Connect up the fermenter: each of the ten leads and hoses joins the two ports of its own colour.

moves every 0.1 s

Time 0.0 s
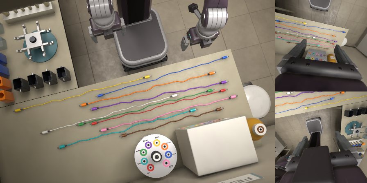C581 R472719338500600500404500472094e463628398 L555730335500600501596500528094e553637395

R500499501 L500499501
B502498501
B508492503
B517485506
B525477509
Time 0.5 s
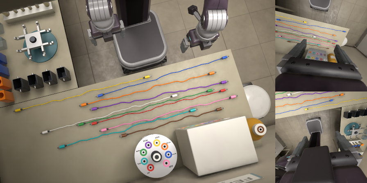C581 R472718334500600499404500471094e462628394 L554729332500600501596500529094e552638392

B532470511
B539464513
B544460515
B547457517
B550455518
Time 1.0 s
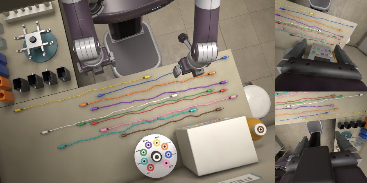C581 R464719304500600500406500466094e452628367 L546730306500600501594500534094e542638369

B551454518
B550454517
B549455517
B544460515
B540464514
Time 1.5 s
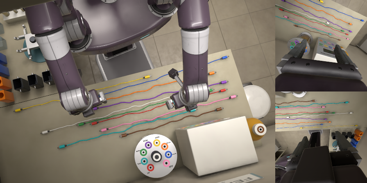C581 R457719270500600500408500460094e442628332 L539730278500600501592499540094e531637340

B533469512
B527475510
B518483506
B510491503
hold
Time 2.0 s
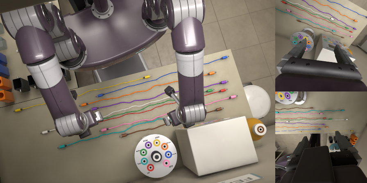C581 R455719256500600500409500458094e437628316 L537730266500600501591499542094e527637326

hold
hold
hold
hold
hold
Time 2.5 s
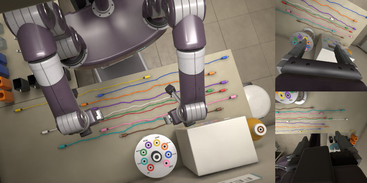C581 R456719257500600500409500458094e437628315 L538730267500600501591500542094e527638326

R499504501e500505501 L500504501e500504501
R500511503e500513501 L500511503e500512501
R500519503e500519500 L500519503e500520500
R500525502e501522498 L500525501e500524498
R500526500e501523497 L500526500e500524498
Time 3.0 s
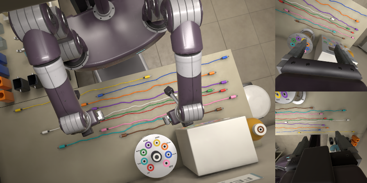C581 R455728257500600500409500458094e437635315 L538739267500600501591500542094e527645325

R500524501e500523499 L500524501e500523499
R500520501e500522501 L500520501e500521501
R500516502e499521503 L500516502e500520502
R500508502e499515503 L499508502e499514502
hold
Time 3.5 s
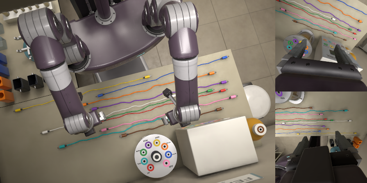C581 R456736257500600500409500458094e437646316 L537747267500600501591500542094e527655326

L500499501
hold
hold
R510507500500497499460 L510506508500503500460
R520515500500494499460 L520513514500508500460
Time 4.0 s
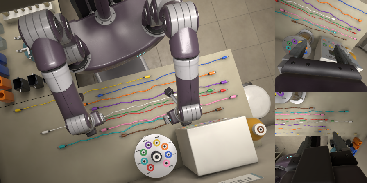C581 R458739257501600500410501455061e438646314 L540749269500600501592500539076e527655326

R526524503499487498460 L527519518501516499460
R526529506499480497477 L529521518501522498469
R524534510499475498500 L529524518502527498500
R521536512499474499500 L528526517503528497500
R518536512500474501500e519509480 L527528517505528495500
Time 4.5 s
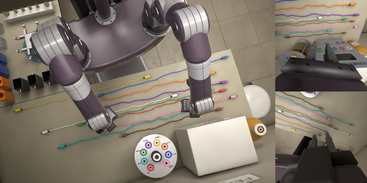C581 R471755260503600500433502425031e444650306 L555762277503600504600497497030e534658325

R517537511500473502500e523512478 L527528515505528494500
R518538508499473504500e527515478 L527528514506529493500
R517537506499474505500e529520479 L527528513506528492500
R517535502499474507500e532522480 L526528512507527491500
R516535500499474508500e535525481 L526528511507527490500
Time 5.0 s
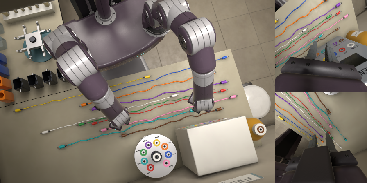C581 R480775263492600498475496403031e459659295 L569777284519598510585489448030e540665318

R516534496498475510500 L526529509508527489500
R516532493497476511500 L526528506508527488500
R515531491497477512500 L525527502507526487500
R514531490497477513500 L523527499507526487500
R513529489496477513500 L521527495508525486500
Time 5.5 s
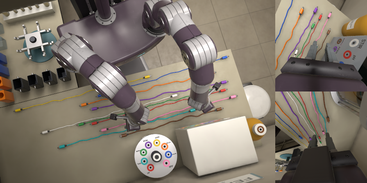C581 R489792258473595487519492402031e477674288 L582792286542590509548486414030e544676311

R512528488496477514500 L520526490508525485500
R509528488495478515500 L517525487507524484500
R507528488494479516500 L515525485507524484500
R504528488494479516500 L513525486507524483500
R501527489494480516500 L511525489507523483500
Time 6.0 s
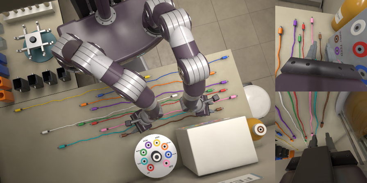C581 R493807252456583466556496417031e492694288 L591807280566575498504493400030e544695302

R497529492494483514500 L510528492506521484500
R495531494495486512500 L509529495504517487500
R494528496497491507500 L508527498502511492500
R493522497 L506522500500505496500
R495512499 L503512500
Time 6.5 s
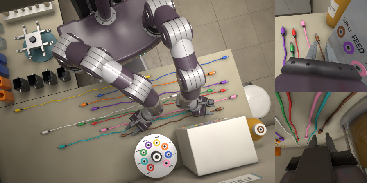C581 R491821249451574454569500427031e498713289 L596821279575565487483501401030e546714300

hold
hold
hold
L499499500
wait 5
L499498501
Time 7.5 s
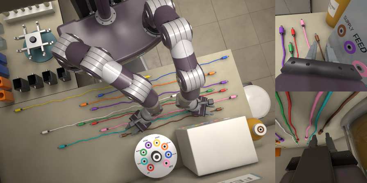C581 R491821249452574454569500428031e498714289 L596821278575564487483500401030e546716299

R498499501 L498498501
hold
hold
hold
R492504492
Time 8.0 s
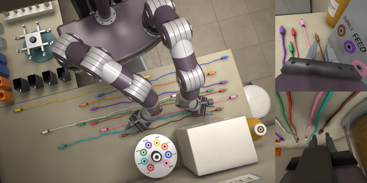C581 R490821249452574454569500428031e498713289 L595821279575564487483500401030e546715299

R485510485
R484512485
R487511490499501500500
R490508494
R493505497500500500500
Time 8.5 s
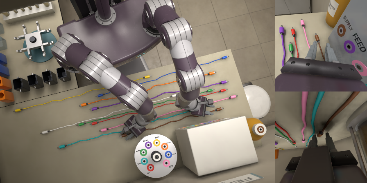C581 R484827243451574454568500427031e495719283 L595821279575564487483500401030e546715299

R497501496
R499500495
R500499494
R500500494
R500502497
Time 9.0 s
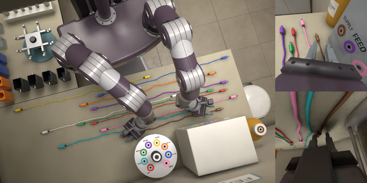C581 R483827240451574454568500427031e494719281 L595821279575564487483500401030e546715299

R499504499
R499503500
R500502500
R499502501
R499502501
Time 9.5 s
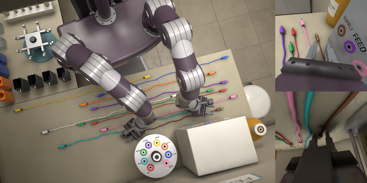C581 R484829240451574454568500427031e494721281 L595821279575564487483500401030e546715299

hold
hold
R499501500500500500469
hold
hold
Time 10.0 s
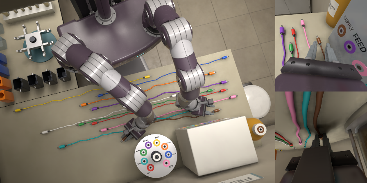C581 R484829240451574454568500427014e494722281 L595821279575564487483500401030e546715299

hold
hold
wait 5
L509507500
L519516499500499500500
L520517499
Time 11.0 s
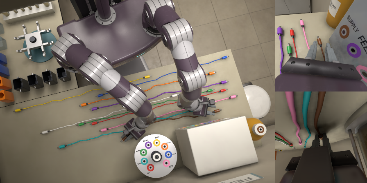C581 R484829240451574454568500427014e494722281 L599824278575564487483500401030e549719300

L515512499
L509508500
L505506500500500499500
L503504500
L501504501
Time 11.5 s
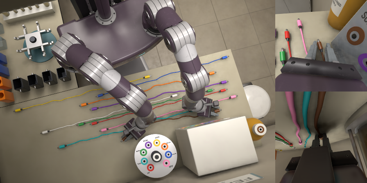C581 R484829240451574454568500427014e494722281 L605829278576564488484500401030e552725301

L501502500
L500502501
L499502501
hold
L499500500
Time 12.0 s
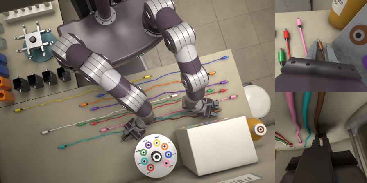C581 R484829240451574454568500427014e494722281 L605831278576564488484500401030e552726301

L499500500500500500470
hold
hold
hold
hold
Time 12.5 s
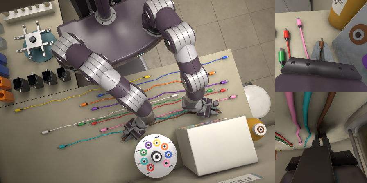C581 R484829240451574454568500427014e494722281 L605831278576564488484501401014e552727301

hold
R497495509 L498489501499500501500
R495488518500499500500 L497477501498499502500
R497480529499497498500 L496463503493496504500
R502475537499495496500 L496455506486492507500
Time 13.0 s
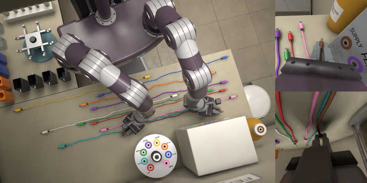C581 R483824248454575452571498429014e495716285 L604820278574566486488493401014e552717302

R516475541499491494500 L498452510481489511500
R531478541498488492500 L502454513479488513500
R543484537498486490500 L506456515479487514500
R550487534498485490500 L509457517480486515500
R553490530498485490500e504493522 L511458517480486517500e509455537
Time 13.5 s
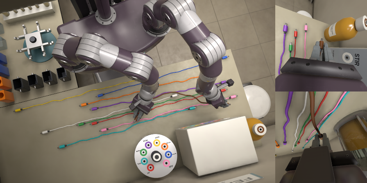C581 R503815268478578441584483448014e499703305 L606797285561575475516458411014e555691317

R555490528497485490500 L513458515481486517500
R556491526497485489500 L515458512482485518500
R558491525497485489500 L517458508483485519500
R559491522498485489500 L519459503484486519500
R559491519498486490500 L521463498485486519500
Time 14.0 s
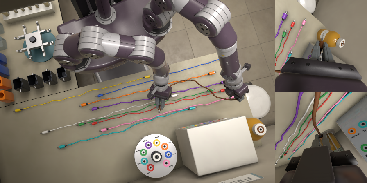C581 R533810281509576435590466472014e502702320 L615777289543583465554445436014e555676337

R559491517498486490500 L522465491486486520500
R561491515497485489500 L522467480485487521500
R564491512497484489500 L524472473486487522500
R564491511497484489500 L523477470487488522500
R563491509497485489500 L521480469487488522500
